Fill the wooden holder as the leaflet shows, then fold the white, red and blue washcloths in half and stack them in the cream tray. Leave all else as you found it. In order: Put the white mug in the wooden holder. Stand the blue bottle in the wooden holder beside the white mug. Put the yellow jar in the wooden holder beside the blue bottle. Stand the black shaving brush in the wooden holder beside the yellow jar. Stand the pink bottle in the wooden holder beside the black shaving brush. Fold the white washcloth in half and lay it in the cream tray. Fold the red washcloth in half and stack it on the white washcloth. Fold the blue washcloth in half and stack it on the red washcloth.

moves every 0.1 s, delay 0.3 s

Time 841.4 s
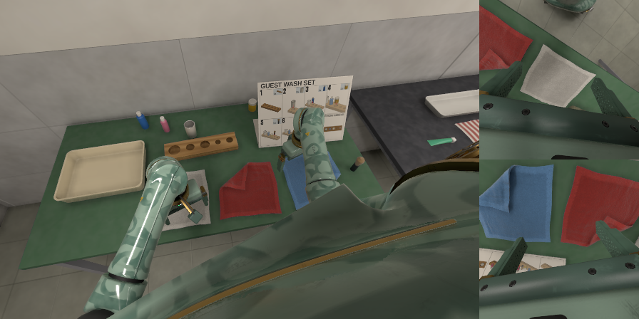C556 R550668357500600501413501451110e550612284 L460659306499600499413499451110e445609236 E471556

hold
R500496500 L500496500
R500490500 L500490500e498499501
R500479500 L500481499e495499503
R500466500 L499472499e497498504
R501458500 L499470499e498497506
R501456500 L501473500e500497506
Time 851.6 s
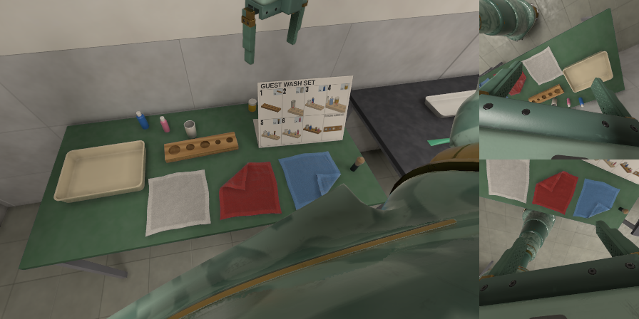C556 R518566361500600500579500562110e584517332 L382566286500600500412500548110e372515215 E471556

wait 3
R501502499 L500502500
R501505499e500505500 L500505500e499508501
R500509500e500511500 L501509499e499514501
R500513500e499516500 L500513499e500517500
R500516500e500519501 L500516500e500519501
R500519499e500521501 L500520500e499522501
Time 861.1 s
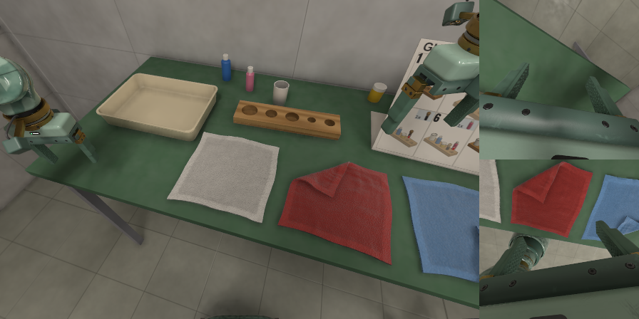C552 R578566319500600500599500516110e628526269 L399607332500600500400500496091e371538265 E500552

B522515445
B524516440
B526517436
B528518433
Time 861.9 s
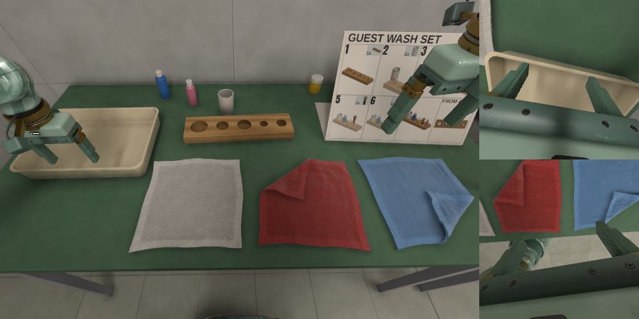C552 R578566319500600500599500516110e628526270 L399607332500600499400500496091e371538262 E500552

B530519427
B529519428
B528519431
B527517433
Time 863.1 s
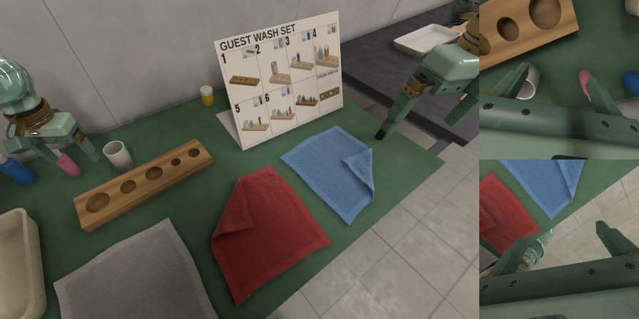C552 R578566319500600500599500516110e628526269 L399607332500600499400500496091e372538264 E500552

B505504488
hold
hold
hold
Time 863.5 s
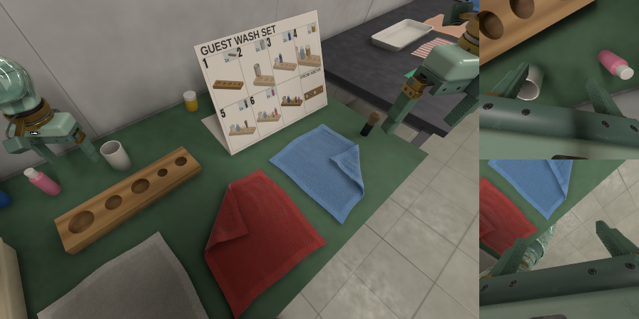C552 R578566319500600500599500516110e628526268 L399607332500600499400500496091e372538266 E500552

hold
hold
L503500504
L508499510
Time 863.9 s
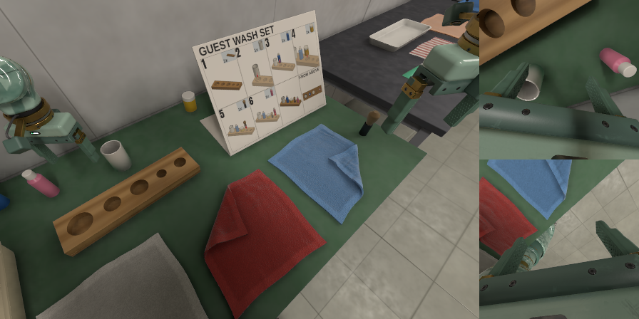C552 R578566319500600500599500516110e628526268 L399607332500600499400500496091e372538267 E500552

L516499521
L522500529
L524500532
L522499530501500501500
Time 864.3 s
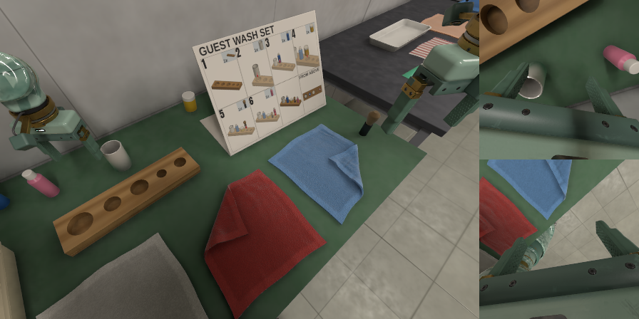C552 R578566319500600500599500516110e628526268 L401606335500600499400500496091e373538269 E500552

L516499522
L510500512
L504500505
hold
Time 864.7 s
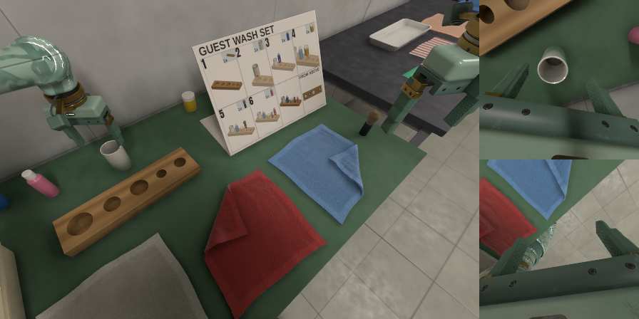C552 R578566319500600500599500516110e628526268 L410607347500600499400500496091e382539281 E500552

hold
hold
L500505498
L500512497
L499523497
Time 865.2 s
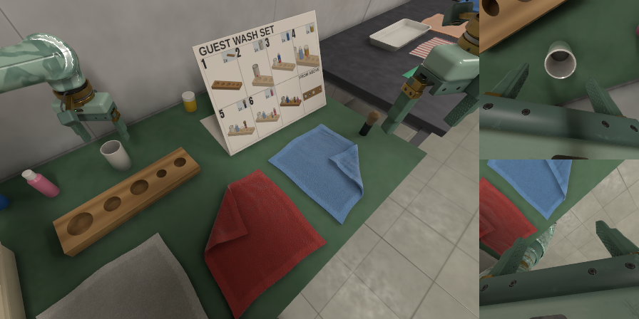C552 R578566319500600500599500516110e628526268 L412607350500600500400500496091e385539284 E500552

L499531498
L500533498
L500529499
L500520499
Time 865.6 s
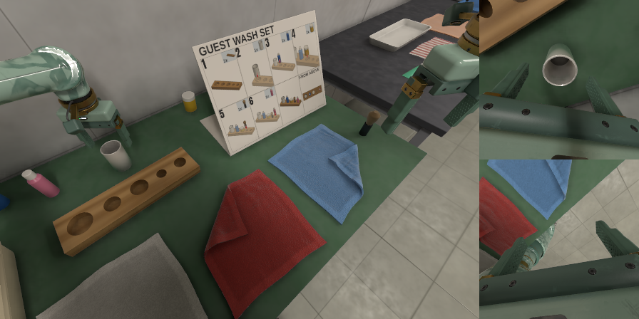C552 R578566319500600500599500516110e628526268 L412614349500600500400500496091e385541284 E500552

L500512499
L500505500
hold
hold
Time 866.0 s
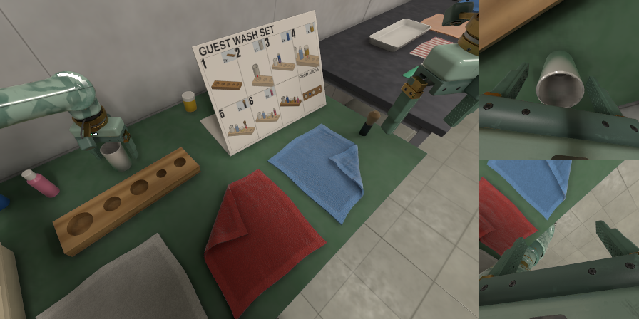C552 R578566319500600500599500516110e628526268 L412624349499600500400499496091e386547285 E500552

L500499499500500500460
L500499499500500500460
L500499499500500500465
L500500500
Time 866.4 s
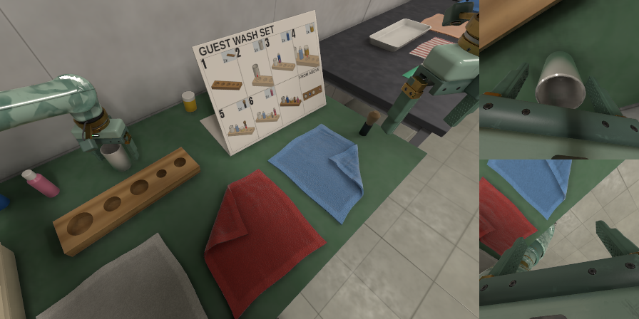C552 R578566319500600500599500516110e628526268 L412625349500600500400500496091e387548285 E500552

hold
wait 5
L500495499
L500488498
L499479494
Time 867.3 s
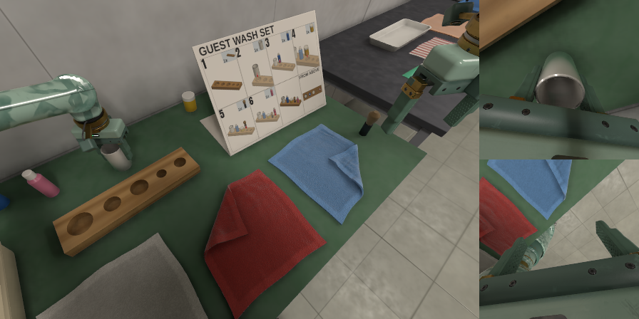C552 R578566319500600500599500516110e628526268 L412625349500600500400500496054e387548285 E500552

L497473487
L494472475e480482480
L492474464
L490480454
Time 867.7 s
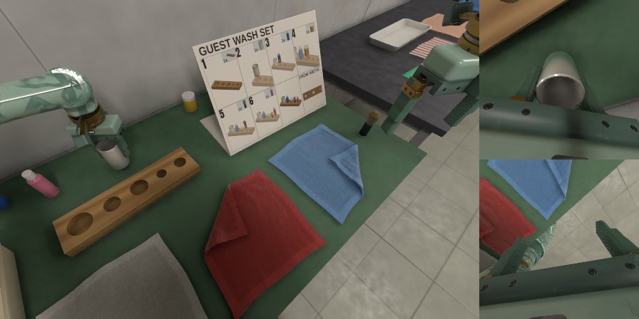C552 R578566319500600500599500516110e628526268 L412620347499600500400499496054e385546284 E500552

L489485447
L488491443499500499500
L488495443
L489497445
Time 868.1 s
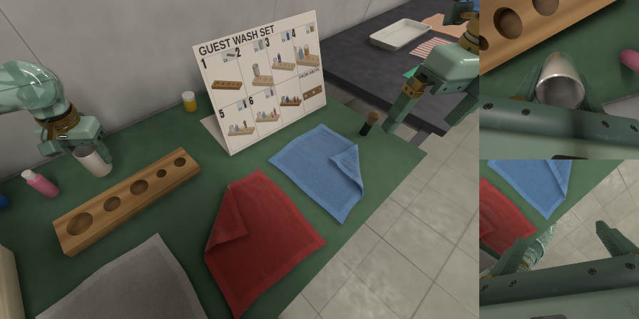C552 R578566318500600500599500516110e628526268 L408610332499600501400499496054e375540272 E500552

L490498449
L492499459
L494500471
L497500484
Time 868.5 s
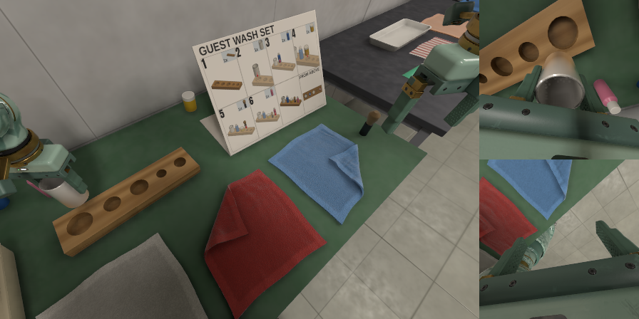C552 R578566318500600500599500516110e628526268 L404608309500600501400500496054e366539252 E500552

L498500493
hold
hold
hold
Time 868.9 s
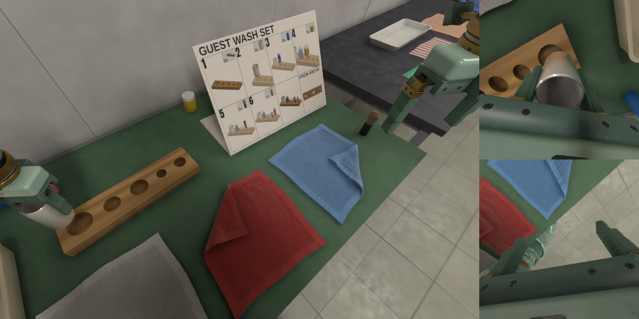C552 R578566318500600500599500516110e628526268 L401608299500600500400500496054e363540239 E500552

L503501501
L506503501
L509508502
L510511502
L508515501
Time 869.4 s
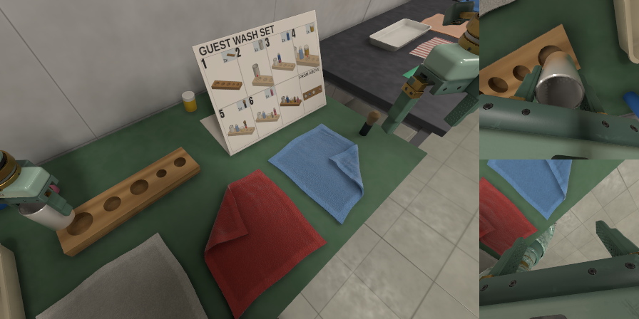C552 R578566318500600500599500516110e628526268 L402609299500600500400500496054e363540239 E500552

L504517500
L501517500
L500515500
L500513499
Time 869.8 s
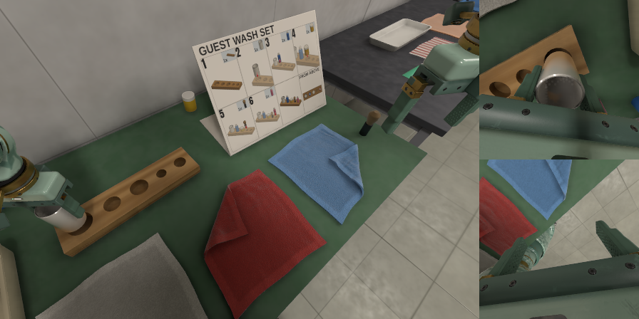C552 R578566318500600500599500516110e628526268 L405614299500600500400500496054e363541243 E500552

L500511499
L500508499
L500504499
L500501500
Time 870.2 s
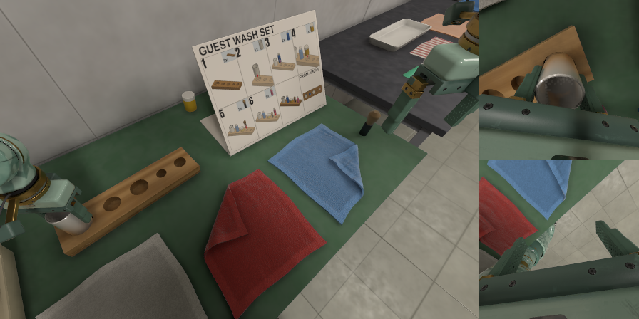C552 R578566318500600500599500516110e628526268 L405621299500600500400500496054e364542245 E500552

hold
hold
L500501500500500500515
hold
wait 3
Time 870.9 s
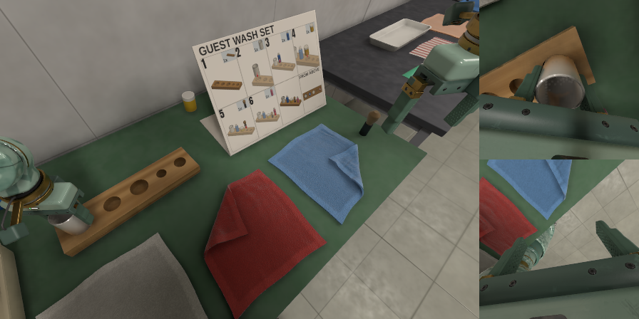C552 R578566318500600500599500516110e628526268 L405622299500600500400500496054e364543246 E500552

hold
L500498499
L500497500
L500492500
L500483500
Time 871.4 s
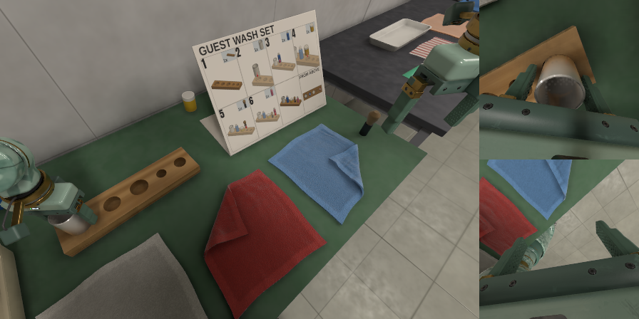C552 R578566318500600500599500516110e628526268 L405623299500600500400500496069e364543246 E500552

L499473499
L498464500
L492461502500500500507
L483462504
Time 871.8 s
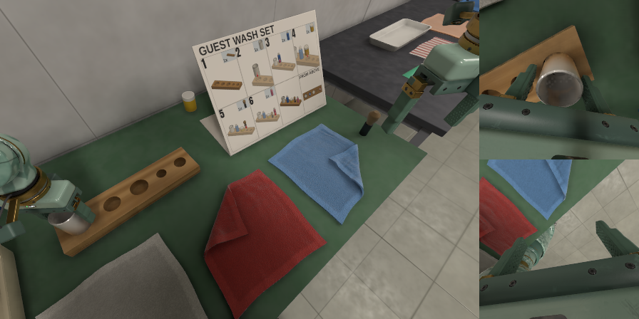C552 R578566318500600500599500516110e628526268 L405619299500600500400500496069e364542245 E500552

L470467506
L458473509
L450480510
L447484511
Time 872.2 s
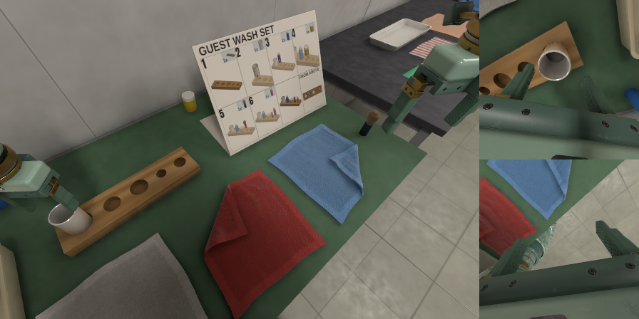C552 R578566318500600500599500516110e628526268 L402604300500600500400500496076e363539240 E500552

L446489511
L444495511
L443500512
L443505512
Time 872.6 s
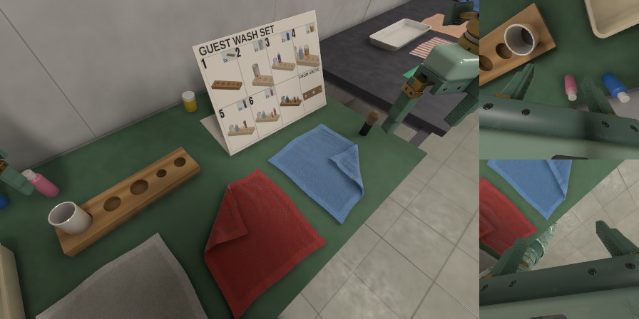C552 R578566318500600500599500516110e628526268 L383595304500600500400500496076e362538235 E500552

L444508512
L445511511
L451511510e502498520
L461510508e504498519
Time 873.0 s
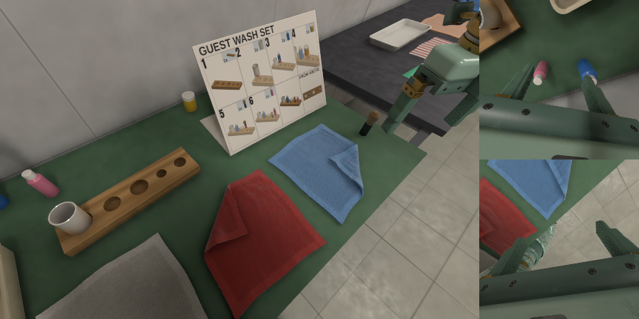C552 R578566318500600500599500516110e628526268 L360594309501600500400501496076e363538237 E500552

L474506506e503497515
L486505502
L494502501
L498501500
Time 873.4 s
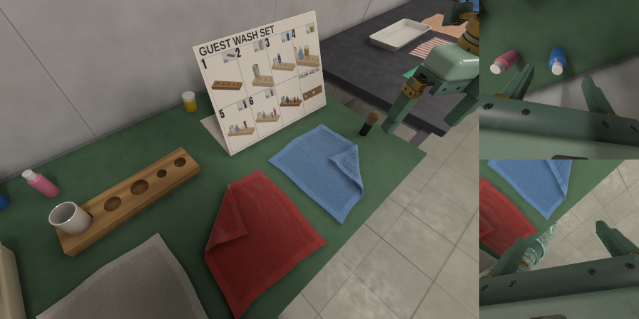C552 R578566319500600500599500516110e628526268 L340598313501600500400501496076e364538245 E500552

hold
hold
hold
L505503501
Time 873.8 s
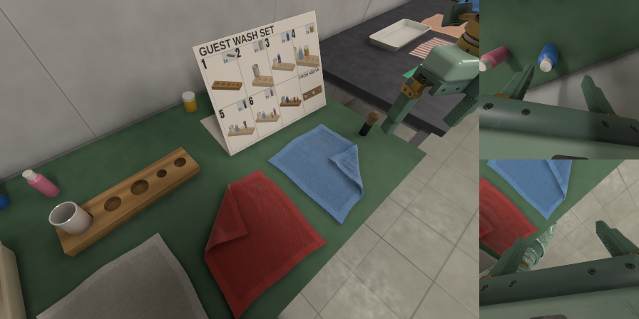C552 R578567319500600500599500516110e628526268 L336600314500600500400500496076e364538248 E500552

L509507503
L513516505
L514524505
L510532503
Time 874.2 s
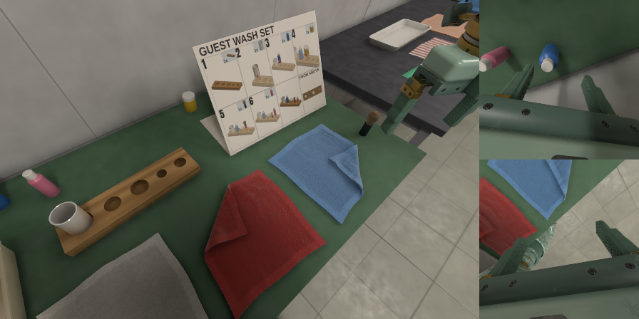C552 R578567319500600500599500516110e628526268 L337601314500600500400500496076e364538248 E500552

L504537501
L501537500
L500532500
L500522499
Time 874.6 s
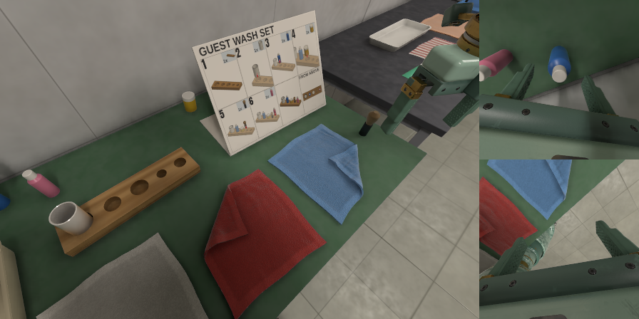C552 R578567319500600500599500516110e628526268 L342612316500600500400500496076e365540249 E500552

L500514499
L500506499
hold
hold
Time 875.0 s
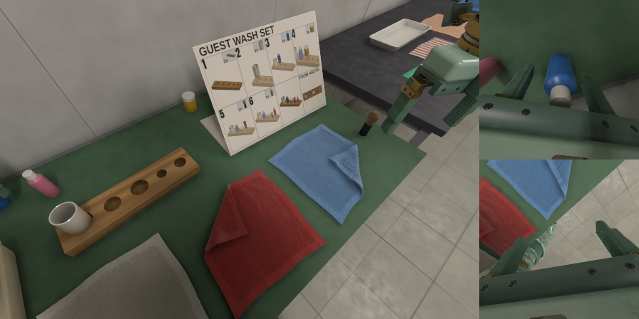C552 R578567319500600500599500516110e628526268 L342624316500600500400500496076e366544253 E500552

L500499500500500500460
L500500500500500500460
L500500500500500500460
L500500499500500500487
hold
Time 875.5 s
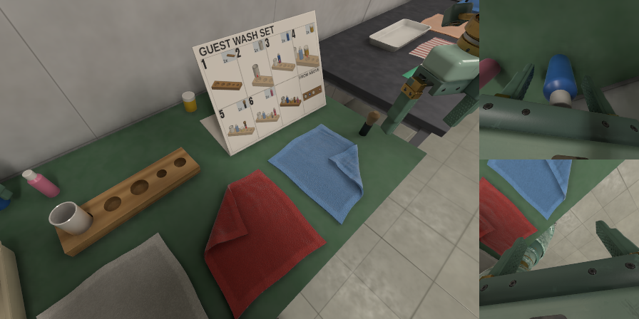C552 R578567319500600500599500516110e628526268 L342625316500600500400500496076e366544253 E500552

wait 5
L500495500
L501488500
L503476500
L507466499
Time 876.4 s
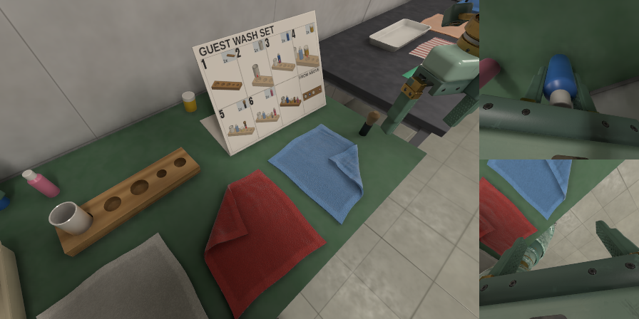C552 R578567319500600500599500516110e628526268 L342625316500600500400500496037e366544253 E500552

L514457499
L520452499
L528454499
L536461498
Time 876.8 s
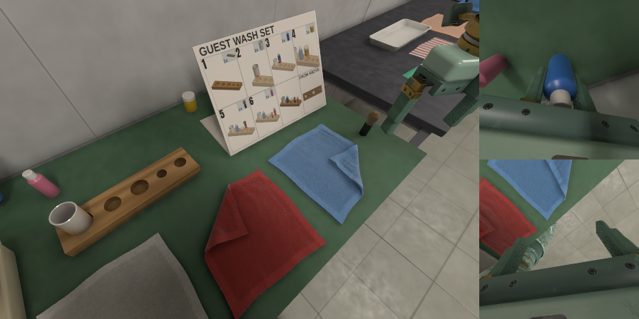C552 R578567319500600500599500516110e628526268 L343616316500600500400500496037e365542250 E500552

L544473498
L550484498
L555493498
L559497497
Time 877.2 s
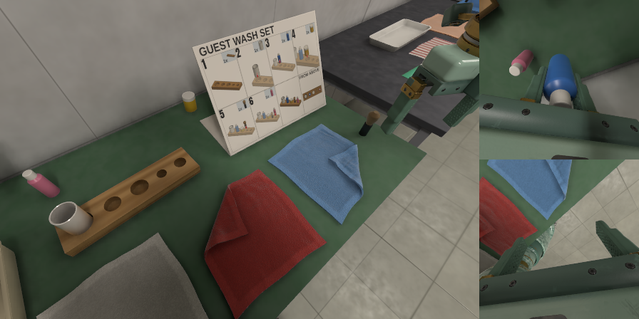C552 R578567319500600500599500516110e628526268 L354598315499600500400499496037e364538244 E500552

L560499496
L560500496e502496514
L560502497e504494519
L559503497
